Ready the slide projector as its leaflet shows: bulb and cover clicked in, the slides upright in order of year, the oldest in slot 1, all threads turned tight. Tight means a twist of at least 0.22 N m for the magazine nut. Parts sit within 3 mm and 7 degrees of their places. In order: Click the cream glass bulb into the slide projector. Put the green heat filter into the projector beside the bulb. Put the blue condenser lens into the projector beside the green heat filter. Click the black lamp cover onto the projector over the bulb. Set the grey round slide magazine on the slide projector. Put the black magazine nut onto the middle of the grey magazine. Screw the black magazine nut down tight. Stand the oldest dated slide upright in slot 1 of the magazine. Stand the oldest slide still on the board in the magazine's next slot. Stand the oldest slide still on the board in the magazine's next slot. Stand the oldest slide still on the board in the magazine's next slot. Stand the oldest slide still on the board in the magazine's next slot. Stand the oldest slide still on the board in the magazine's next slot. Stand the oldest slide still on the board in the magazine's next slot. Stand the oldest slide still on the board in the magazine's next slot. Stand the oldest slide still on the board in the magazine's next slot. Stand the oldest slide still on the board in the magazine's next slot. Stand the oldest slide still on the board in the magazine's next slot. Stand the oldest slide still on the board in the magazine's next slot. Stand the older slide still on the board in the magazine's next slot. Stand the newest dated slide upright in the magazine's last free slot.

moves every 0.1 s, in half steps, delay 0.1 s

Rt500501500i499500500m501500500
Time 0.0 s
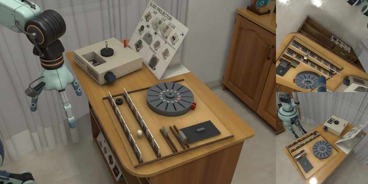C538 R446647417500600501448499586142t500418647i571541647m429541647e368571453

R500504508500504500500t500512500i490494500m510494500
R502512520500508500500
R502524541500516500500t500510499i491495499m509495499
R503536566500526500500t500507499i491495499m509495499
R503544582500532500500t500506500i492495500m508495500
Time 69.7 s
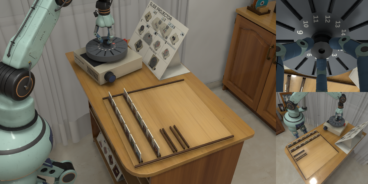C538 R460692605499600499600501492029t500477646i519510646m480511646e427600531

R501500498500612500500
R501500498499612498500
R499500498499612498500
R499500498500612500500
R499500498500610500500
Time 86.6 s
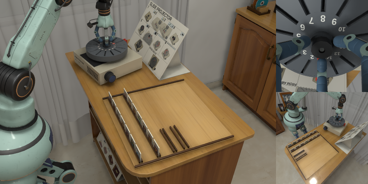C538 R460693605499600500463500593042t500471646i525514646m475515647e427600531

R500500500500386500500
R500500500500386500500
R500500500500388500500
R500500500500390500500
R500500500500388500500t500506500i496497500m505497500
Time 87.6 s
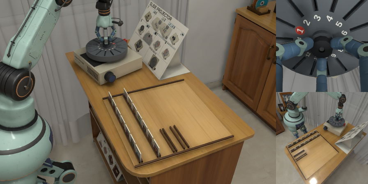C538 R460693605499600499422499438032t500476646i521512646m479511646e427600531

R500500500500508500500t500513494i483489491m519490490
R500500500500544500500t500519491i476486486m526486485
R500500500499582498500m524486485
R502498499499600498500i478488487m522486486
R502498499500602500500
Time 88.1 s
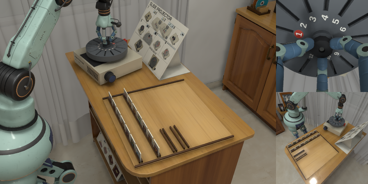C538 R460693605500600499404500473028t500478645i519511645m482511645e426600531

R499498498500604500500i478488488
R499498498500604500500
R499498498500604500500
R499498498500604500500
R499498498500604500500
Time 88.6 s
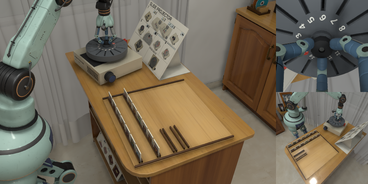C538 R460693605500600499423500564028t500478645i519511645m481511645e427600531

R499498498500604500500
R499498498500604500500
R499498498500604500500
R499498498500604500500
R499498498500604500500
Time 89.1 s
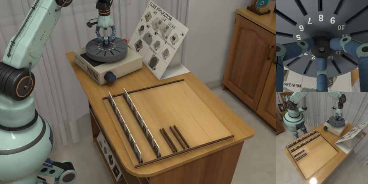C538 R460693605499600499510501600028t500478645i519511645m481511645e427600531

R499498498500602500500
R498498499500602500500t500517491i479488488m522485486
R498498499499604498500
R498498501499604498500
R498498501500602500500
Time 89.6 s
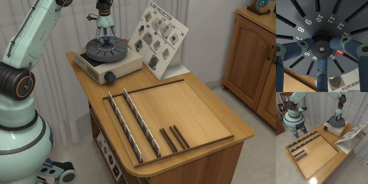C538 R461693605500600499587501549028t500478645i519511645m482512645e427600531

R498498501500604500500m520483486
R498498501500604500500i476491488m519481486
R499498502502598499500i474494488m516480487
R499498504502562499500i472497487m515479487
R502498506500524500500i469500486m514480488
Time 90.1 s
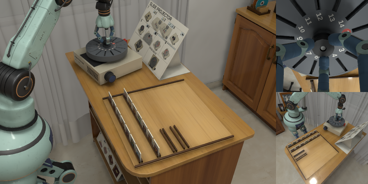C538 R460693604499600500593501463028t500478645i524504645m485514644e426600531

Ri471502488m515477487
Ri472504488m516476486
hold
Ri471505488m515475486
hold
R502500499t501516492i471507488m515474485
hold
R501500498t501516492i471508488m515473485
hold
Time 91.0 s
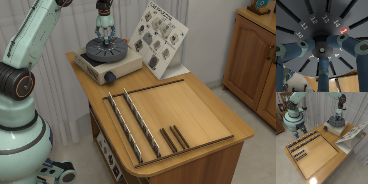C538 R460693605499600499591500459027t500479644i520506645m482513645e427600531

Rt501516492m515472485
Rt500509497i486500495m509485494
R501498498t500501500i500499500m501500500
Rt500498500i502501500m498501500
Rt500498499i502503500m497501500
R500498500
R500496500
R500486500
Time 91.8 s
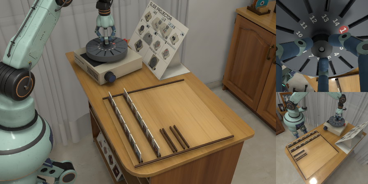C538 R460692605499600499591501458034t500475645i524507645m480515645e427600531

R500474500
R505464482500492500500t500499501i501503501m498500501
R515462452500476500500t500497502i501505501m497500501
R526472426500462500500t500507502i490500501m507493501
R532492409500454500500t500509501
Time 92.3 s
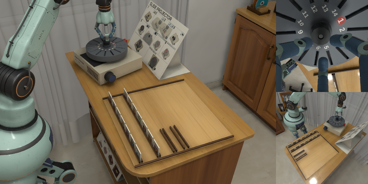C538 R463685598499600500595501469037t500474646i524511646m478515646e426593523

R536510402500450500500t500501499i497500499m502497499
R537520404498450501500t500509497i488494495m511493495
R535522404498452501500t500504499i495498498m505497498
R534522403498450501500t500512496i487493494m513492494
R534522403499450498500t500515493i483490489m518490489
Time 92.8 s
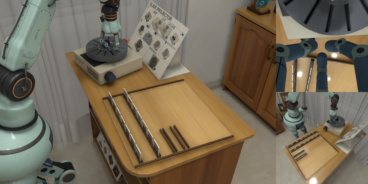C538 R472688572499600500599501514010t500485645i510506643m490506644e427585508

R535522404499450498500t500499501i502501502m499501502
R534522403498450501500t500497502i502502502m498502502
R534522403498450501500t500493504i508505505m492505505
R535522404498450501500
R535524404498450499500
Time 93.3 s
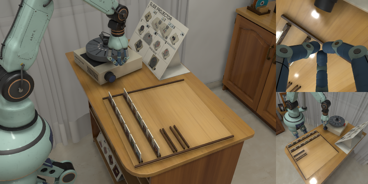C538 R482694546499600500582501557010t500486646i511506645m489506645e429581498

R535522404499450498500
R535522404500450500500m499501500
R535524404498450501500
R534526403498450499500
R533528407498452499500
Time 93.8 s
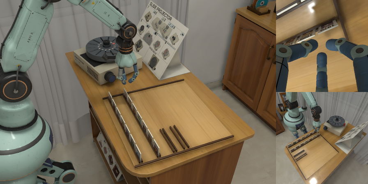C538 R491701520499600500547500588016t500484647i514508646m486508646e433581490

R532534409498454499500
R527536428498462499500
R517534458498476501500
R507524481
R502510493499496498500
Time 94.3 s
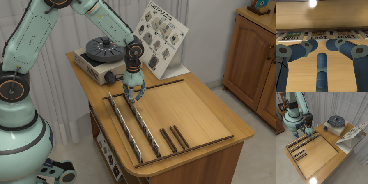C538 R498709502499600500517500599016t500484647i514508646m486508646e440584487

hold
hold
hold
hold
hold
R499502502
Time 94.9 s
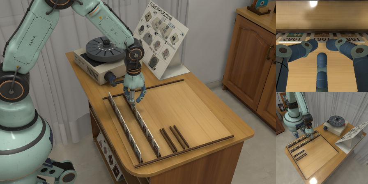C538 R498710501500600500515500599016t500484647i514508646m486508646e440584487

hold
hold
hold
R501516498
R501532498501502502500t500505500i496498500m504498500
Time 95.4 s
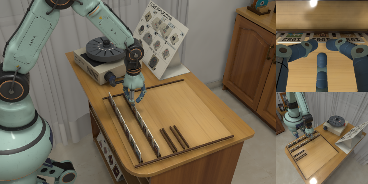C538 R498711501500600500515500599016t500484647i514508646m486508646e440585487

R501538498
R500530500500500500500t500505500i496498500m504498500
R500518500t500505500i496498500m504497500
R500508500t500505500i496498500m504497500
Rt500501500i496498500m500500499
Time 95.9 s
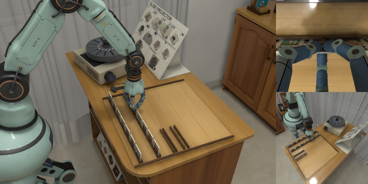C538 R498718501499600500516500599005t500491647i509505647m490506647e445588488

R500498500t500499499i495498500m500500499
R500484500t500502499i498499499m503498499
R500464500t500507497i494497496m509495496
R498432501t500511496i490494493m514492493
R496410509500502500500t500512494i486493491m516491491
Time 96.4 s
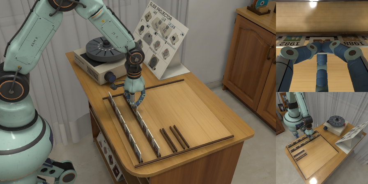C538 R498710501500600500516500599001t500493646i507503646m491506647e440584487

R491416540500512500500
R486436573499524498500
R484458594499530498500
R482472603501532498500
R481480606503534497500
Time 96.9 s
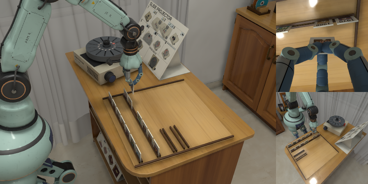C538 R494694520502600499536500593000t500493646i506503646m491506647e430579490

R479482608503536497500
R477484609503534497500
R479486606503534497500
R479486606503534497500
R479484608503534497500
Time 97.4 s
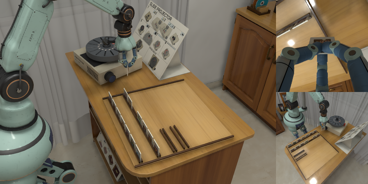C538 R488689549505600499564497577000t500493646i506503646m491506647e429582500

R479484608505534496500
R479484606505534496500m514490490
R479486606505534496500
R479486606505534496500
R479486608505534496500
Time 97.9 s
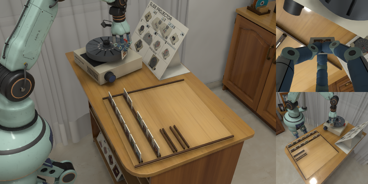C538 R483685578508600500585493552000t500493646i506503646m491505647e430589514

R479486606505534496500
R479488606505534496500
R479488606505534496500
R480496604505534496500
R481504599505530496500
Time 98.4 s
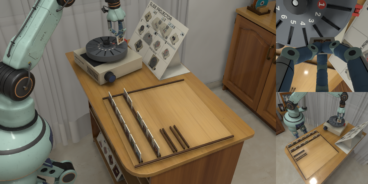C538 R477682607512599500597489523000t500493646i506503646m491505647e430603531

R486514573505522496500
R493520540503512497500
R498514515
R499506504502502499500
R500500500
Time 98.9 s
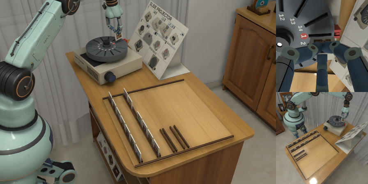C538 R475685618513599501598487511000t500493646i506503646m491505647e429612540

hold
Rm513490491
hold
R501504498501500502500
R503512495501500504500
R500516494501500504500
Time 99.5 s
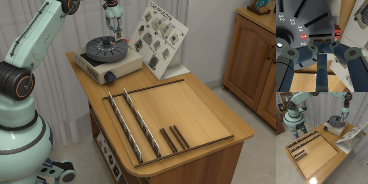C538 R475686617512599501599488511000t500493646i506503646m491505647e430612539

R496514495
R497516497499500504500
R502522501495500510500
R508528506491500513500
R511532509491500513500
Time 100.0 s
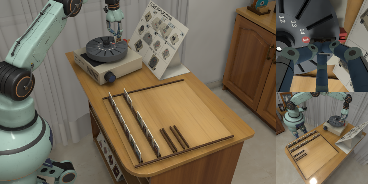C538 R475692617505600498599495511000t500493646i506503646m491505647e432618542

R508526506492500509500
hold
R500502500
R500502500
hold
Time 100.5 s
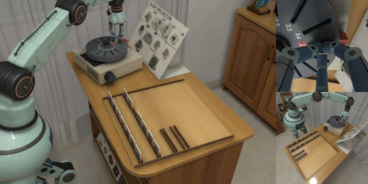C538 R476695618502600495599499511000t500493646i506503646m491505647e434626545

hold
Rt500508496i491495494m510492494
R500504500t500503499i497498498m504497498
Rt500499500i501501500m499501500
Rt500497500i503502500m497501500
R500500500t500495500i504502500m496502500
R502494499t500492500i505503500m495503499
R500478500t500494500m497502500
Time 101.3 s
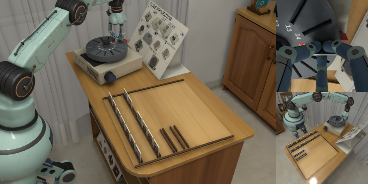C538 R476695618502600495599499511010t500488647i510506646m486508647e434626545

R501466496500498500500t500497500m500501500
R500456471501490502500m501499500
R502454443501482502500t500499500i501501501m501499500
R504470415501476502500i501501500
R504494399501470502500i501501500
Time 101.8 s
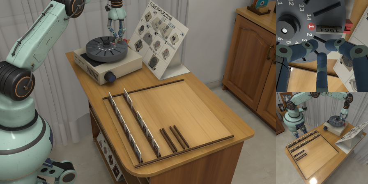C538 R477685607501600495597500523016t500484647i513508647m486508647e433609535

R502510393501468502500
R502516393499468502500
R502520393499468502500
R503520395499468502500
R503520397499468502500
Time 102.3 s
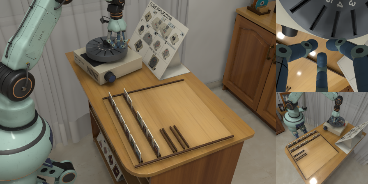C538 R478689578501600497586501551016t500484647i514508646m486508647e431590515

R503520395499468502500
R503520395501468502500
R503518397501468502500
R505518394498468501500
R503520397498470501500
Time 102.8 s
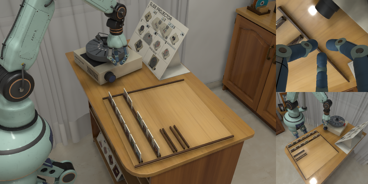C538 R479695550501600498567501574016t500484647i514508646m486508647e428581501

R503520395499468502500
R503520395501468502500
R505520394500468500500
R503520397498468501500
R503520397498468501500
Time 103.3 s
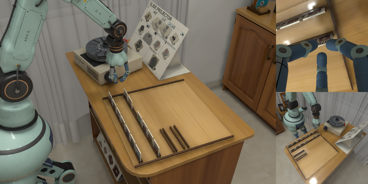C538 R480700521500600499542501591016t500484647i514508646m486508647e425577490

R503524397500468500500
R504528401500470500500
R503532410498472501500
R502534437498480501500
R501530466498490501500
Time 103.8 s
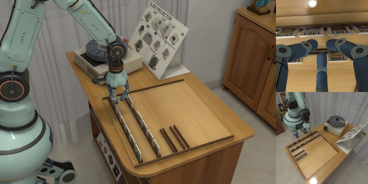C538 R480708497499600500518500598016t500484647i514508646m486508647e428577484

R502518487
hold
R500500500
hold
R500502500
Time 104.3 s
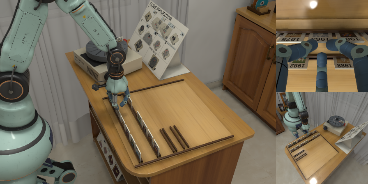C538 R480710495499600499516501599016t500484647i514508646m486508647e430578484

R499514498500498500500
R498528494t500505500i496498500m505498500
R499534496
R499530498t500505500i496498500m505497500
R500518500501500498500t500505500i496497500m505497500
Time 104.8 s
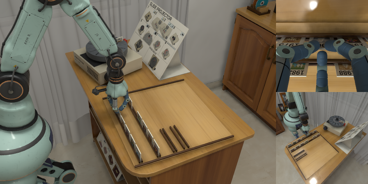C538 R480717494499600499515501599008t500488647i511506647m490506647e435581485

Rt500505500i496497500m501499500
R500502500500500500500t500499500i495497500
R500498500i495498500
R500484500t500504498i497499498m507496497
R500466500t500510496i492496494m512493493
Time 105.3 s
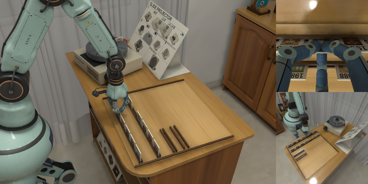C538 R480716494500600500515500599004t500490647i507503647m490505648e434580485

R500436500t500513494i487494491m517491490
R500414506500498500500i486493491m516490490
R498420536500488500500m516490490
R499436569501476498500
R500456592501468498500i487494492
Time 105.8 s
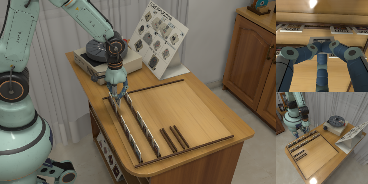C538 R480697502501600500506500600000t500493646i506503646m491505647e420574483

R500470600502464499500
R499480604504464499500
R499484604503464497500
R500486606503462497500
R499486604503462497500
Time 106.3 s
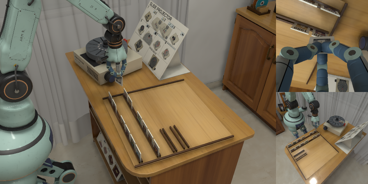C538 R480691530503600502472499596000t500493646i506503646m491505647e421575489

R499486604503462497500
R499486604503464497500
R499486604503464495500
R499486604503462495500
R499486604501462496500
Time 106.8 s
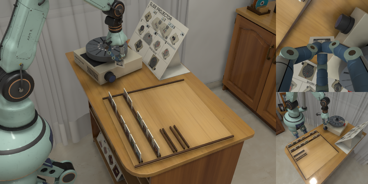C538 R480687558506600505441500581000t500493646i506503646m492505647e425580500

R500484606501464496500
R500484606503464495500
R499486604503464495500
R499488604500464494500
R499490604500462494500
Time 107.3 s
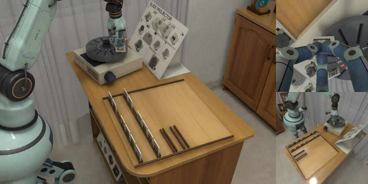C538 R479683587508599507417503556000t500493646i506503646m492505647e429589515

R499494602503464495500i487495492
R499502596503466495500
R499512569501476496500
R500518537501488496500
R500512515501494498500
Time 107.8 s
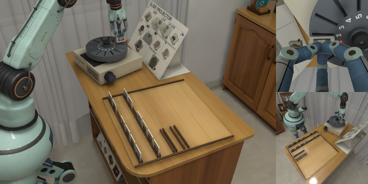C538 R479685608510599509406506533000t500493646i506503646m491505647e431601529

R501504504
hold
hold
R499508498500504500500
R498518494500506500500
R496518495500504500500
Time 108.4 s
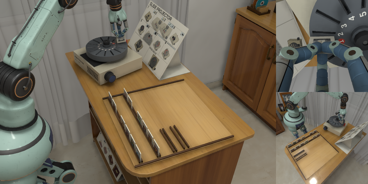C538 R479686608510599509406507534000t500493646i506503646m491505647e431601529

R495514497501502502500i487496493
R498518501498500509500
R506526500496500514500
R513530502496500516500
R513530502498500513500
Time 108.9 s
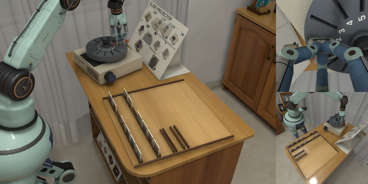C538 R479692608504600507406501535000t500493646i506503646m491506647e434607532

R509520502500500508500
hold
hold
hold
R500506500t500505498i494498497m508494496
Rt500499500i499500500m501500500
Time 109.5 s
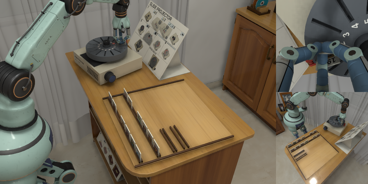C538 R480695608498600507406496535001t500493646i507503646m491506647e436609533

Rt500498500i502501500m498501500
Rt500496500i504502500m497502500
R500502500t500494500i506504500m496502499
R500492500t500494500i506504500m496501499
R500478500i503503500m498500499
R501464496498502501500i501501500
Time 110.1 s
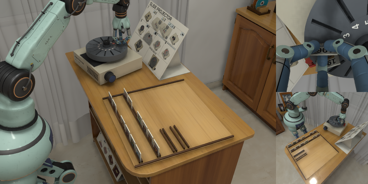C538 R480694608498600507406496535014t500486646i513507646m486508647e436609532

R506454471498508501500
R514450442498516501500t500499500i501500500
R518468413498522501500
R522492398498526501500
R524508395499528502500
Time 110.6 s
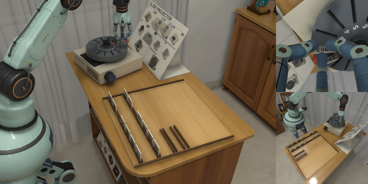C538 R484685594499600506412496547016t500484646i514508646m486508646e435597520

R524514395497528503500
R524516395496528501500
R525516393496528501500
R524516395496528501500
R524516395496528501500
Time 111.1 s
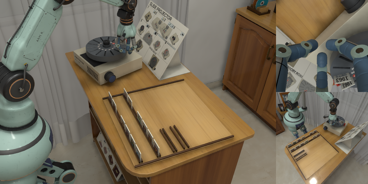C538 R490688565499600505427496569016t500484646i514508646m486508646e435587506

R524518395496528501500
R523518393496528501500
R524516395498528501500
R524516395498528501500
R523516393496528501500
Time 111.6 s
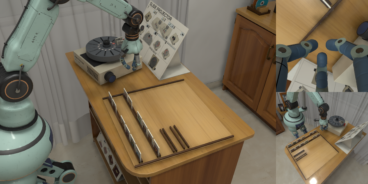C538 R497693537499600504448496585016t500484646i514508646m486508646e435583495

R524516395496528501500
R526516395496528499500
R524516395496528499500
R523518393496528499500
R524518395498528499500
